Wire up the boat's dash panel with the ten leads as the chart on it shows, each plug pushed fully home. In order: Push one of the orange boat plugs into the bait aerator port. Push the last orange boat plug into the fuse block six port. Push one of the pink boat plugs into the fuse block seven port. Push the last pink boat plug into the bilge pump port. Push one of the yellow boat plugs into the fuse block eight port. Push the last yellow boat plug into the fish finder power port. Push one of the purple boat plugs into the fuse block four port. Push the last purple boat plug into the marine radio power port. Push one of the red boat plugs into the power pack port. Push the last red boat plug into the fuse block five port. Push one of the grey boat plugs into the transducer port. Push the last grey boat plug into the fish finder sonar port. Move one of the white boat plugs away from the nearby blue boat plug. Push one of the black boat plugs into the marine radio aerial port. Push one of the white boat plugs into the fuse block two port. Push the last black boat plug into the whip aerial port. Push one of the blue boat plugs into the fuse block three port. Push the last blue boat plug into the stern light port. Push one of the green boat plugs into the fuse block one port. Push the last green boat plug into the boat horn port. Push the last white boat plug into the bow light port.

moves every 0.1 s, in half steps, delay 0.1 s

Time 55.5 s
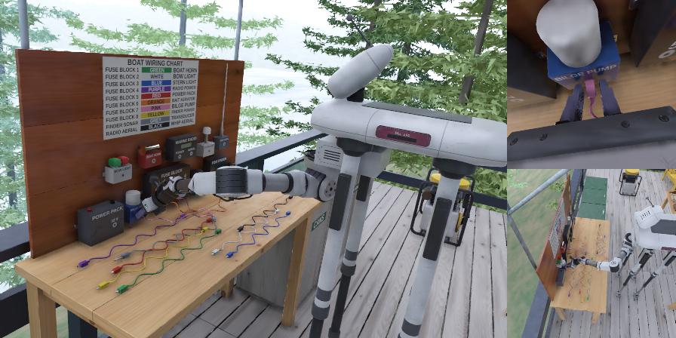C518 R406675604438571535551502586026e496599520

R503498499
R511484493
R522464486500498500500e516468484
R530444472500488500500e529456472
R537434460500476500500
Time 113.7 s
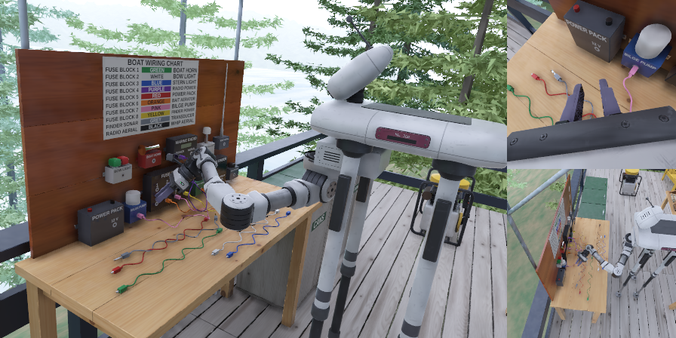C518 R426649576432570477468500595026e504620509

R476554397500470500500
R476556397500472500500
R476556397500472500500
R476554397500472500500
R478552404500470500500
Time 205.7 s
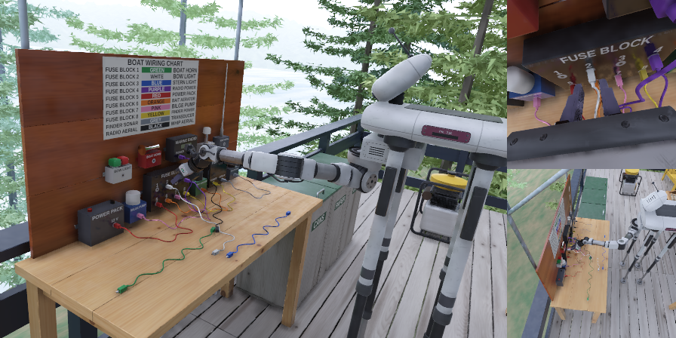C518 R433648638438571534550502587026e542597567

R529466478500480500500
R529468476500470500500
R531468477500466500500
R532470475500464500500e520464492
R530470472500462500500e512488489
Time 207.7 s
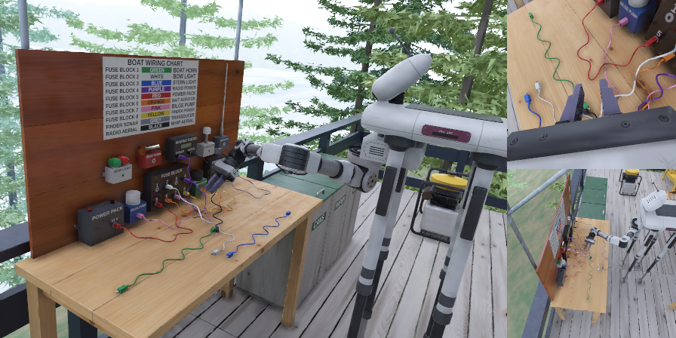C518 R471647616446570453434500575026e545588565

R528542497498462499500
R525544500500462500500e474522540
R523546501500462500500e477512543
R517546506500462500500e479502550
R515548507500462500500e478506554
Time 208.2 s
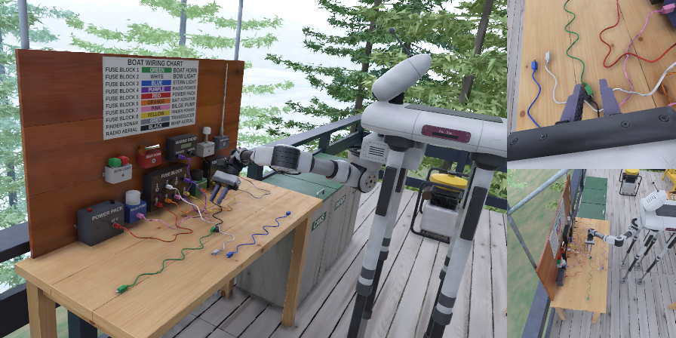C518 R478659616465570437412500548026e539592575

R511548510500462500500e480508554
R510546514500462500500e479514556
R508544515502464501500e481522549
R506542515502470501500e484526541
R504530508500480500500e492512529
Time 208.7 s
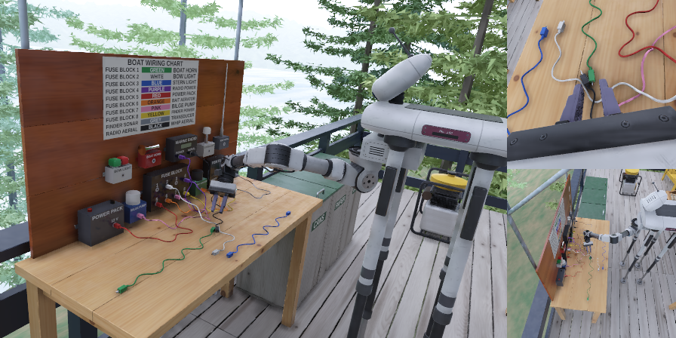C518 R481671619488570430401499516026e534595589

R503512505e497502516
hold
hold
R508522488503494499494
R515542480503488499500
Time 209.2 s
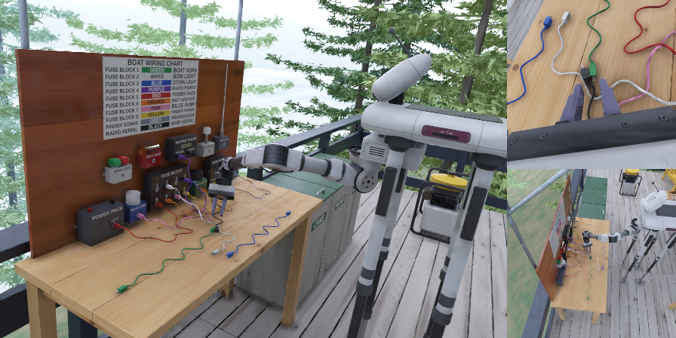C518 R481674619492570429401499510026e533597593

R515550482503488499500
R506542489
R500528481
R498510468
R497502459
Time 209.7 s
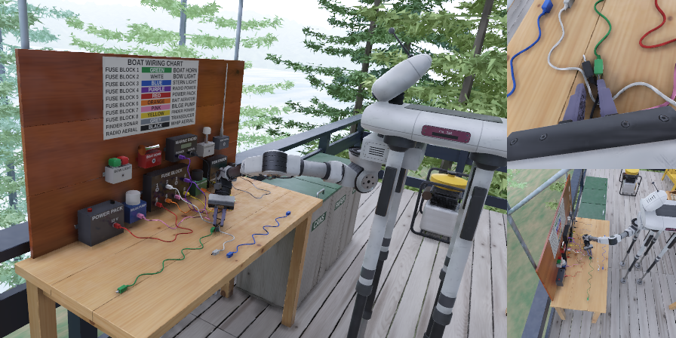C518 R483684614497571430400500504020e532602591

R499502460
R498504474
R499506489
hold
R499506497
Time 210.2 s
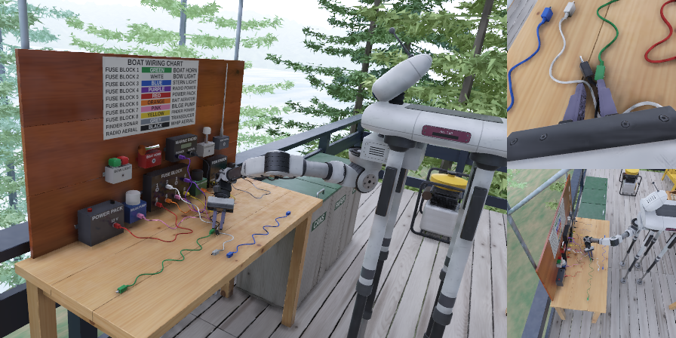C518 R483684608497571430400500504020e534601586

hold
hold
hold
R501492498498492499504
R501478496498484499500
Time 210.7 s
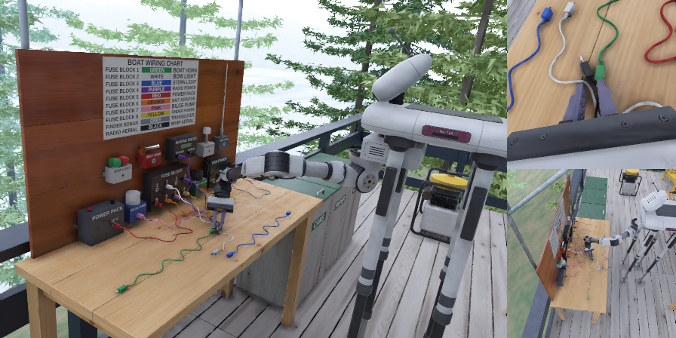C518 R483684608497571430400500504020e534601586

R501470492500482500500
R501470485500482500500
R498476476499480502500
R496482473498482499500e503490497
R498490482498488499500e502490501
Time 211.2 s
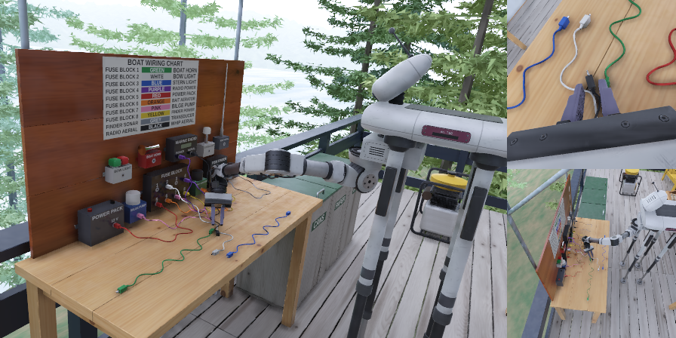C518 R483677604509570430401499487024e534600585

hold
hold
R500500500
R501500496500500500497
R510510482502496501500
R515522469502490501500
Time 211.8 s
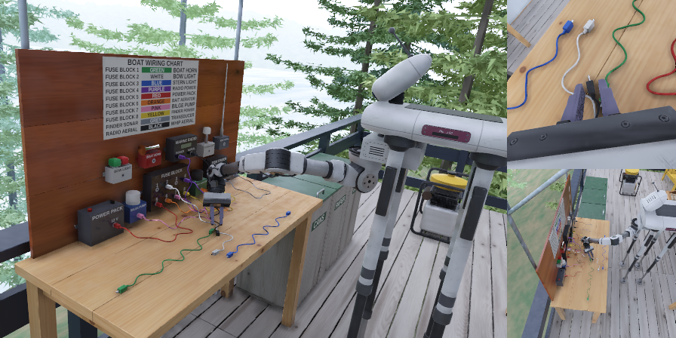C518 R483677602512570429401500483024e534598585

R513534475
R505536491
R500526506
R496512513
R496506511
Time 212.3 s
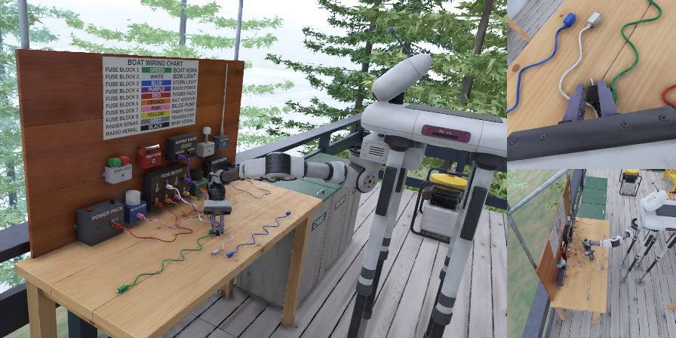C518 R485684599515570431402500479021e534602583

R500506506
hold
R499506502
hold
hold
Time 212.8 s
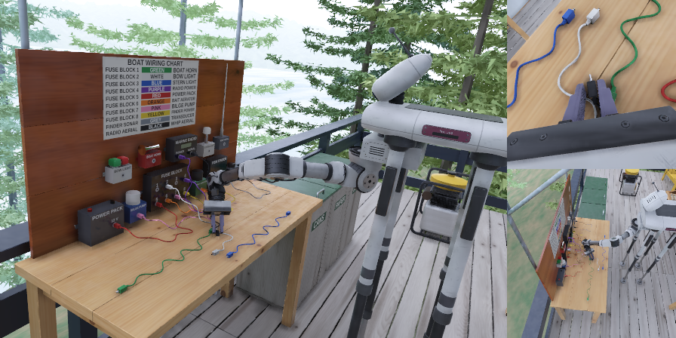C518 R485684600515570430402499479020e534603584

hold
R499504502501500498480
hold
hold
hold
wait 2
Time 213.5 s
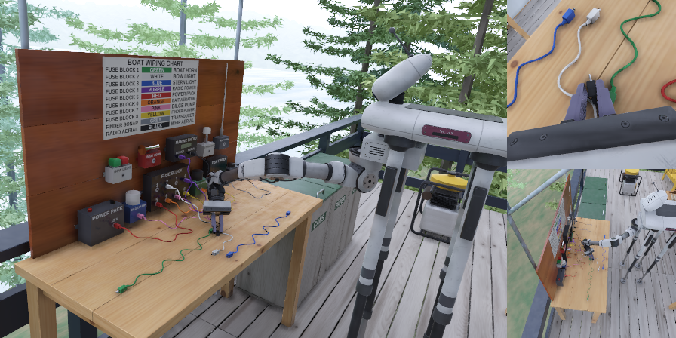C518 R485684600515570430402500479014e534603584

R497502501
hold
hold
hold
R498484499500512500500
R497466501500524500500
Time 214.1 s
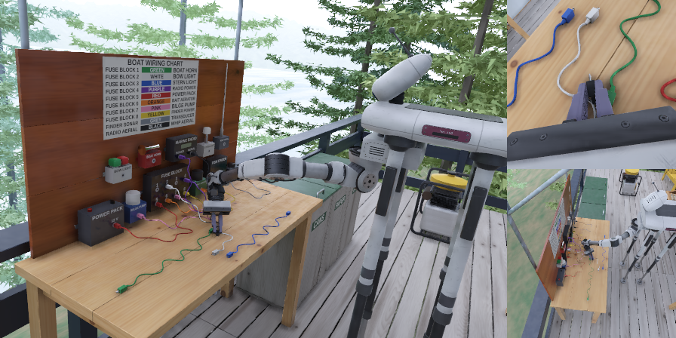C518 R485684600515570430402500479013e534603585

R497442509499534502500
R499428523500536500500
R500430542500538500500
R502442558500538500500
R504454571500540500500
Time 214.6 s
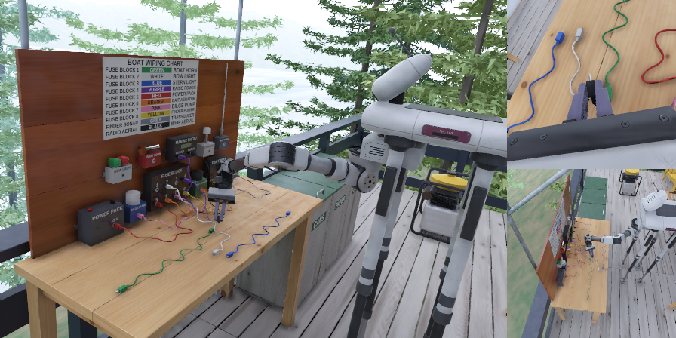C518 R484670605495570429400500507013e537590582

R503460577500538500500
R505466580500538500500
R505468580500538500500
R506468582500540500500
R506468582500540500500
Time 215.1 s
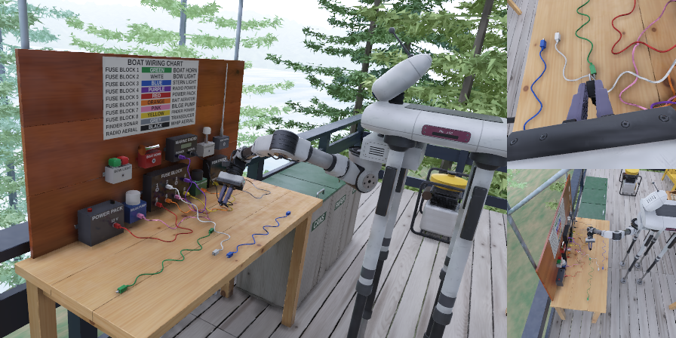C518 R485660624470570435409499541013e538582588

R506470582500538500500
R506470582500538500500e497498520
R507468585500538500500e493510515
R508470583500540500500e496504518
R508470583500540500500e497498520
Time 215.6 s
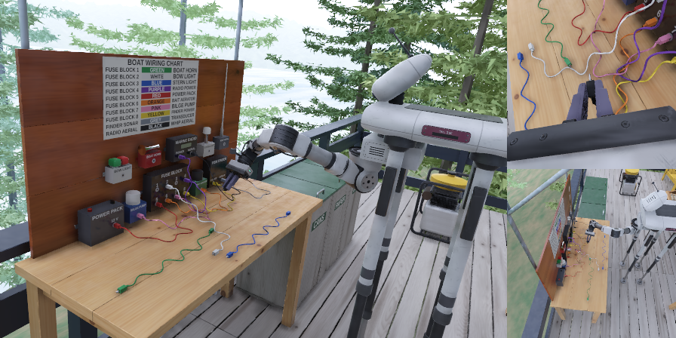C518 R487652646450570449428500570013e538579594

R507468585500540500500e492512516
R507468585500538500500e492512516
R507470585500538500500
R509468585500540500500e499498523
R509468585500540500500e492516518
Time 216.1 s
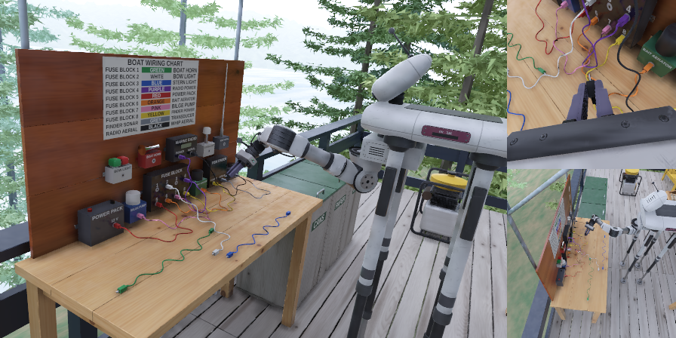C518 R488644668436570469457500590013e536580600

R509470585500538500500e492516518
R509470585500538500500
R513468587500540500500e497504522
R513468587500540500500e491522520
R511468586503540499500e492522525
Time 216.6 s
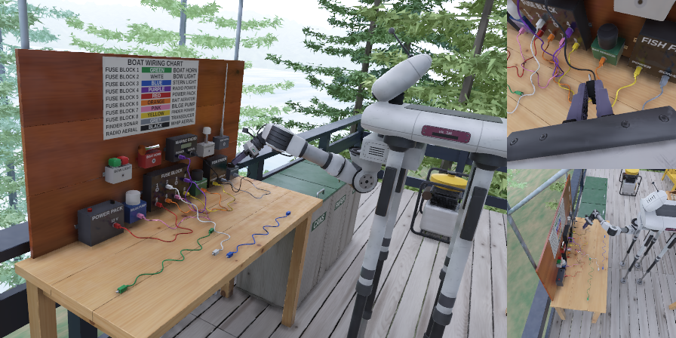C518 R491634693429570495495501600013e535583607

R511470586503540499500e496510524
R513468587502540501500
R511470586500540500500
R506474589500538500500
R498480586500538500500
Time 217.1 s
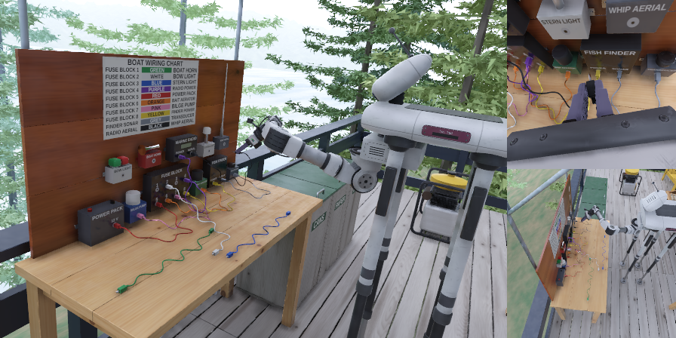C518 R494627713431570518526501596013e534585613

R482492578502534501500
R467504565502528501500
R464512543502516501500
R473514525
R484508509
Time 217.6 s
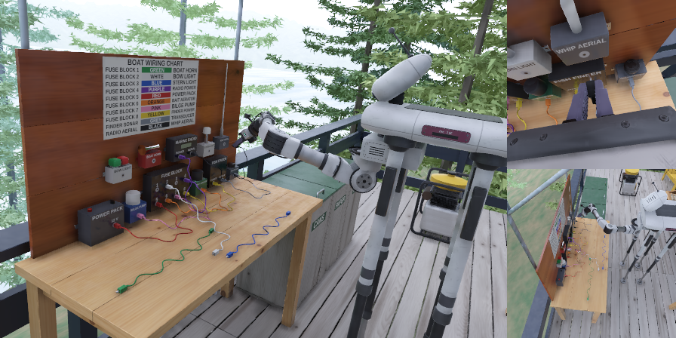C518 R489626732438570535550501586013e533589621

R495502503500500500500
R498500499
hold
hold
hold
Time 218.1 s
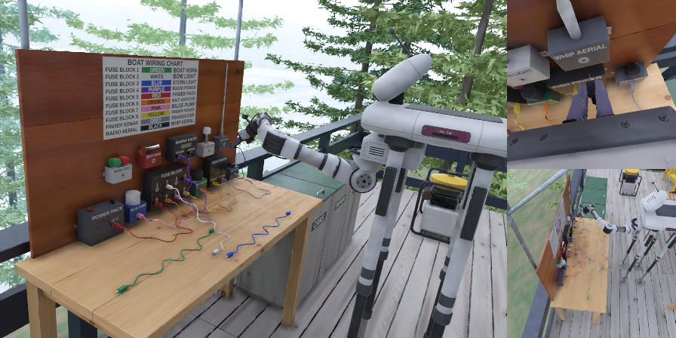C518 R487627733438570536551501586013e533590623

R482498504
R467496510
R467498510
R480498510
R487498508
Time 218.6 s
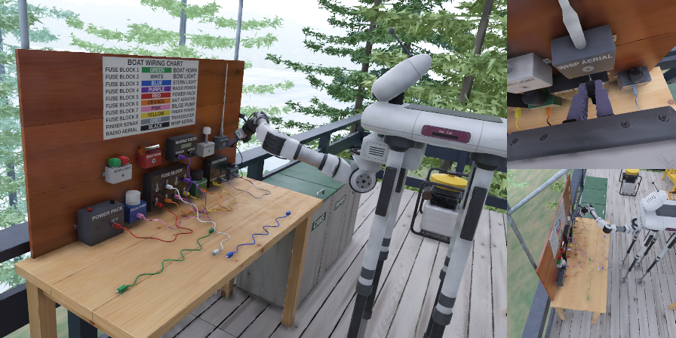C518 R482626734438570536551501586013e533591625

R491500508
R491502503
R492502506
hold
hold
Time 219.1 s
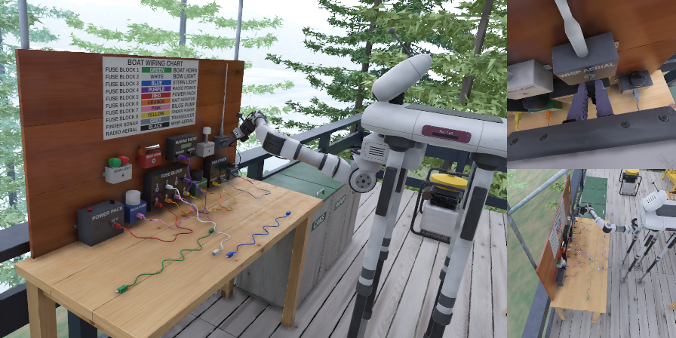C518 R479626736438570536551501586013e534591627

hold
R492502504
R487504508
R484504509
R482504511
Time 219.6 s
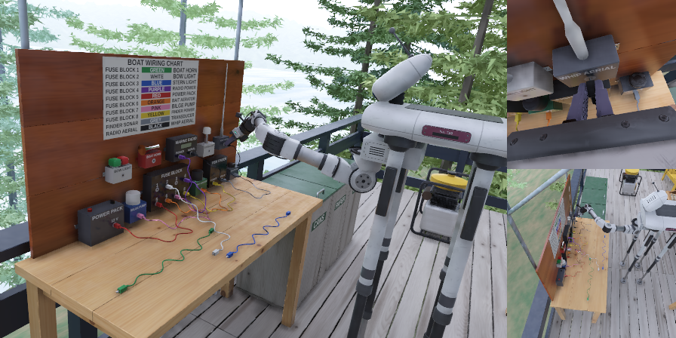C518 R479626736438570535551501586013e534592628

R478506514
R478508514
R478508514501500503500
hold
hold
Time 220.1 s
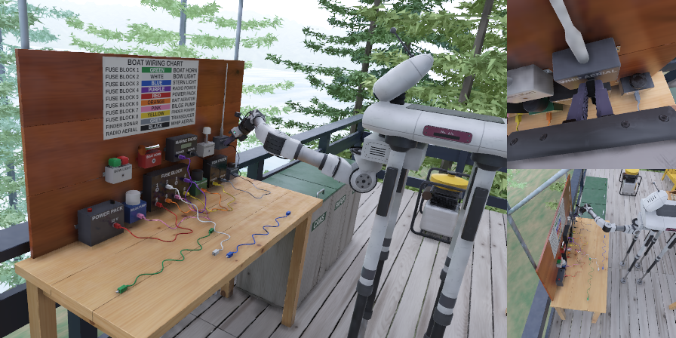C518 R478626737439571534550502586013e534592630

R484506509
R490504505
R496502501
R501502498
R503500499
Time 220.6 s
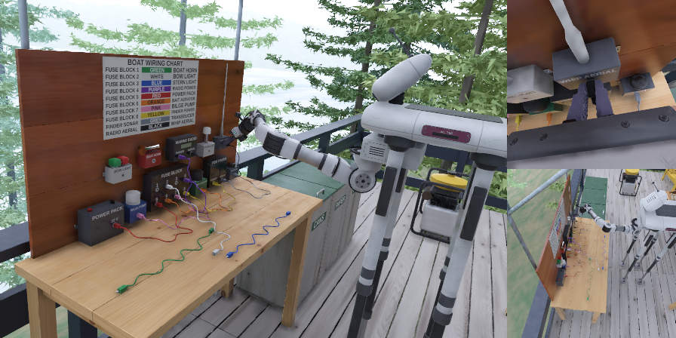C518 R478626737438570535551502586013e534592629

hold
hold
R501500498500500500513
hold
hold
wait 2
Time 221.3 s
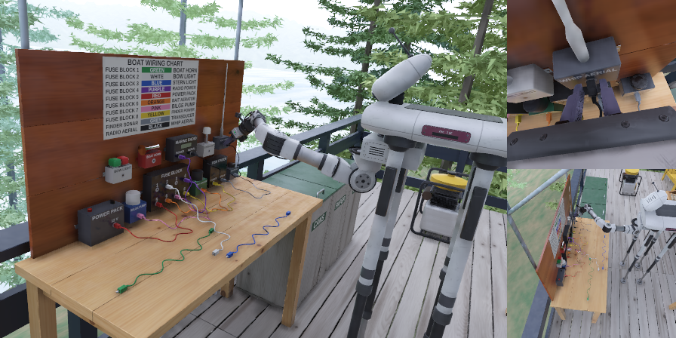C518 R478626736438570535550501586026e534592628

hold
R508490496
R516474491
R528454480500494500500
R538440469500486500500
R543442447500480500500
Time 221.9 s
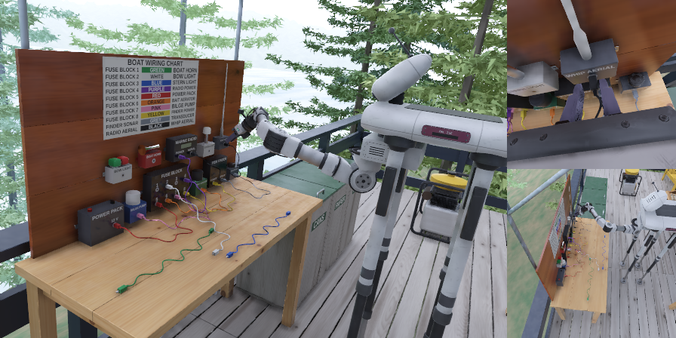C518 R482620733437570534548501588026e534589626

R540462419498476499500
R530492398498476499500e494498430
R517520392500476500500e490518423
R509540391501476498500e493520420
R507544391499476497500
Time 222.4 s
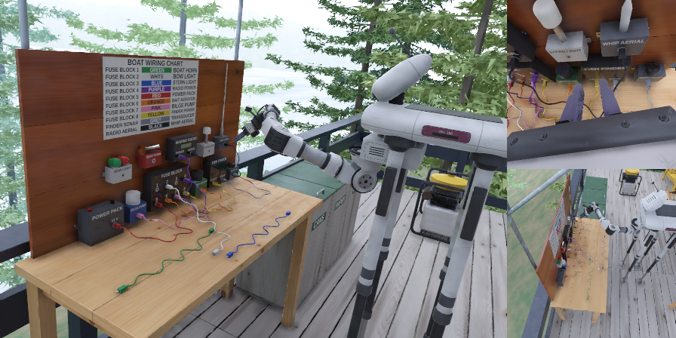C518 R490615711431569521529501596026e534584612

R508544389498476499500
R507548391500476500500
R507548391500476500500
R507548391498476499500
R507546391498476499500
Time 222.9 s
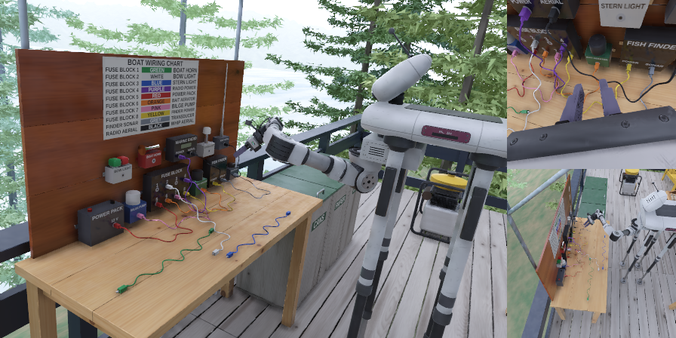C518 R493628680428569505507501600026e537587587

R507546391499476497500
R507546391500476500500
R509546391500476500500e530502430
R509546393500476500500e533498433
R509544393500476500500
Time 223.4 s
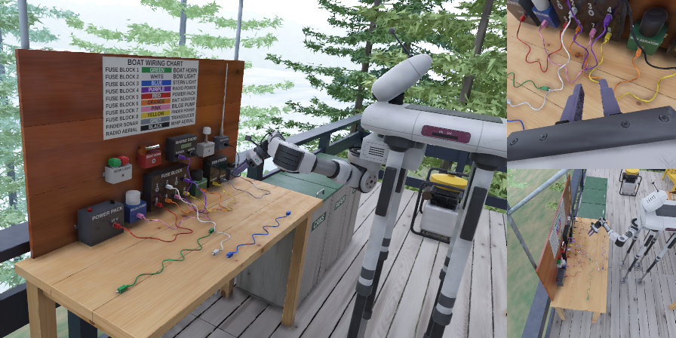C518 R495640652429570490486500599026e543589569

R509544391498476499500
R509544391498476499500
R511544394501476498500
R511544394500476500500
R511544392500478500500
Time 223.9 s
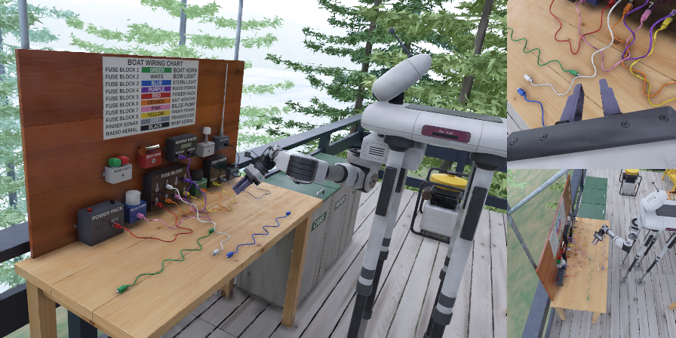C518 R498650627433570477467500594026e552593555

R511544392500478500500
R511544392500476500500
R511544394500476500500
R511546394500476500500e555514457
R511544394500476500500e555510462
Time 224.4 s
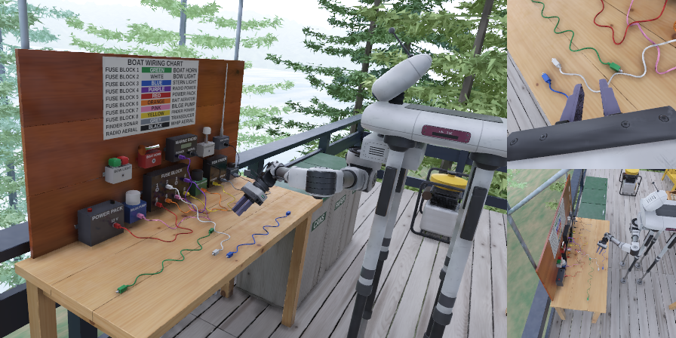C518 R501662599439570463449500586026e566599539

R511542398500476500500
R511538405500478500500
R510532419500478500500
R508524439500476500500
R506514464500480500500
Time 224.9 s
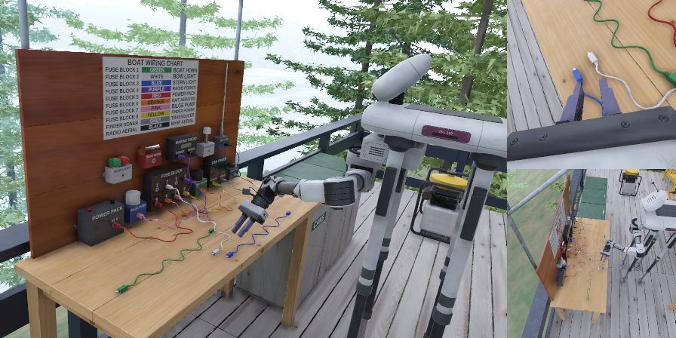C518 R504672574447570452432499573026e579602531

R503506484
hold
hold
R499500502
hold
hold
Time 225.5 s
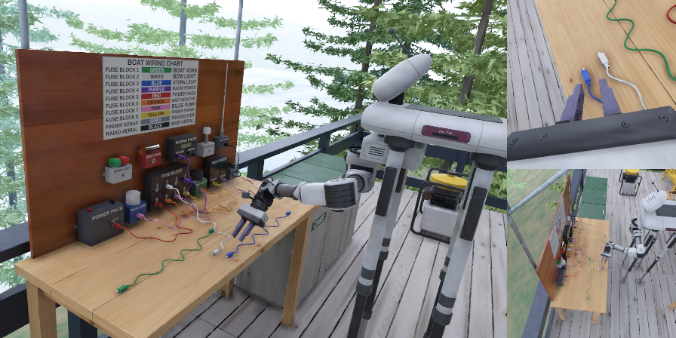C518 R504673571451570448427499569026e580604530

R499500502
hold
hold
hold
R492506485500492500496
R486514472500484500500
